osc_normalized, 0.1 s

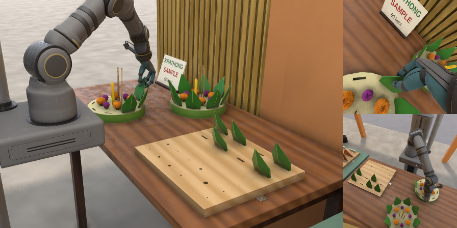R 483 287 76, -39 8 -92, 92 8 -38, 3, tips 12 31 105, 18 46 106, 3 47 105. Base. Camera -149 -1013 507, 48 80 -36, 86 -51 0

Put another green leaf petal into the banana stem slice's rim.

[0.000, 0.000, 0.000, 0.000, 0.000, 0.000, 1.00, 0.000, 0.000, 0.000, 0.000, 0.000, 0.000, 0.000, 0.000, 0.000, 0.000, 0.000, 0.000]
